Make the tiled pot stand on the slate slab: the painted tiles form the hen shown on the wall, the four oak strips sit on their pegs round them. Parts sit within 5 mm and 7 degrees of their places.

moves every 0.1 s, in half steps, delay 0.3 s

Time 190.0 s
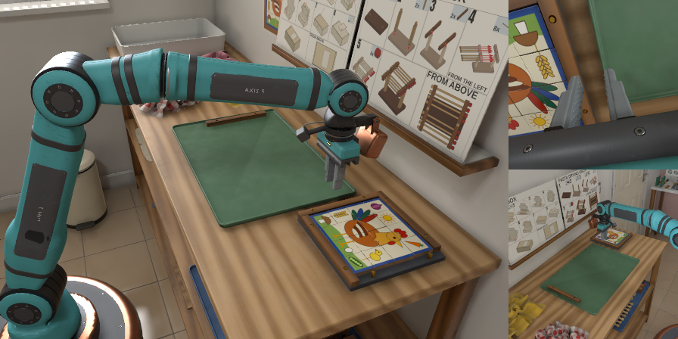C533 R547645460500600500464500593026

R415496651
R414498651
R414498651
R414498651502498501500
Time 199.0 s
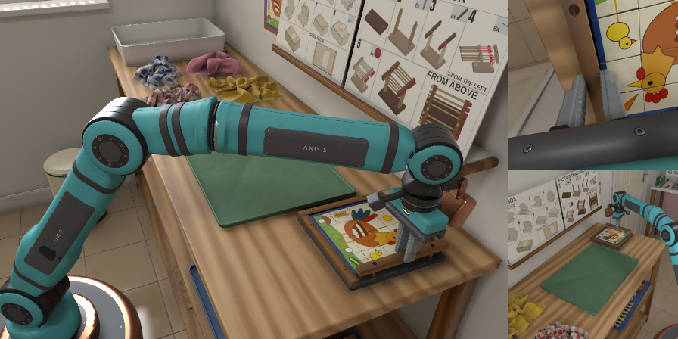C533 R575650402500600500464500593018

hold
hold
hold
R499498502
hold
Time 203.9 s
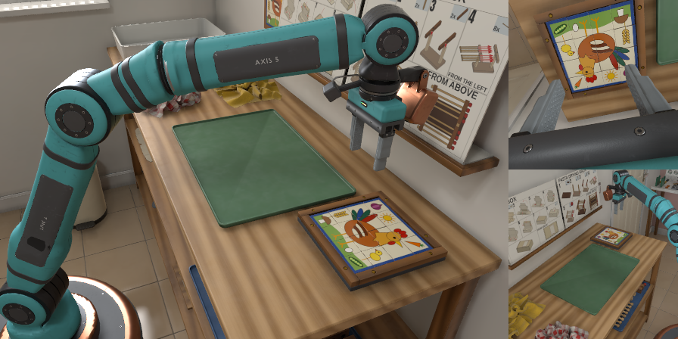C533 R555606422500600500463500593070

hold
R495498502
hold
hold
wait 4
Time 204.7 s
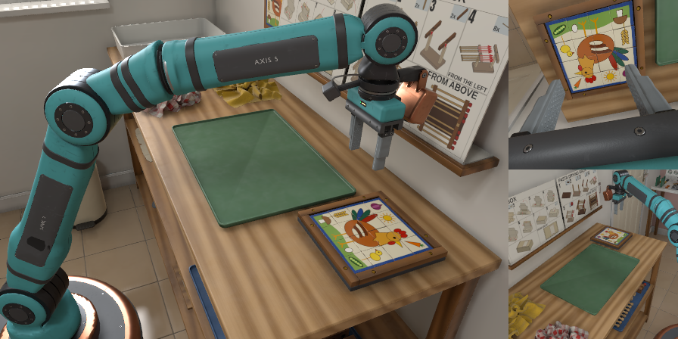C533 R554606423500600500463500593070

hold
hold
hold
hold
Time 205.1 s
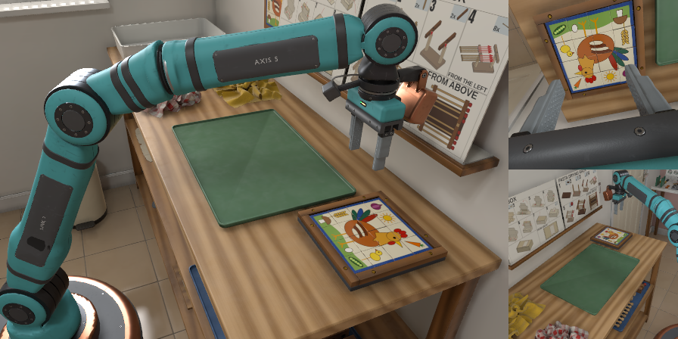C533 R554606423500600500463500593070

hold
hold
hold
hold
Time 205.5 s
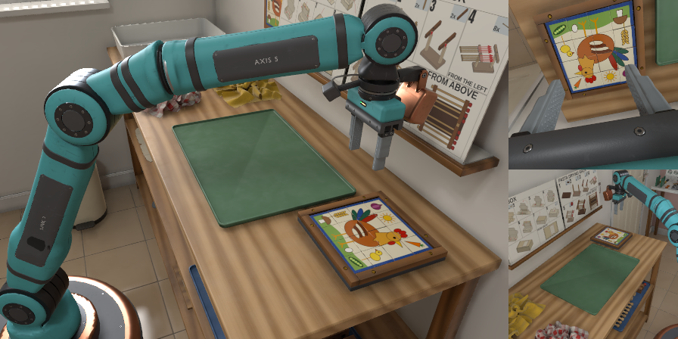C533 R554606423500600500463500593070

done
